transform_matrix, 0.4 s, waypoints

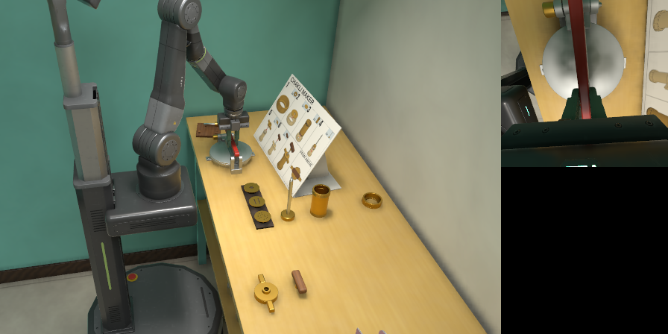R 349 151 86, 0 0 -100, 100 0 0, 15. Base. Camera -15 -1441 1153, 21 78 -58, 97 -24 4
matrix: 0.002 1.000 0.002 0.349 1.000 -0.002 -0.003 0.151 -0.003 0.002 -1.000 0.086; gripper: 0.015
base: 0.000 0.000 0.000

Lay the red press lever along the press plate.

matrix: 0.002 1.000 0.001 0.346 1.000 -0.002 0.003 0.151 0.003 0.001 -1.000 0.083; gripper: 0.000
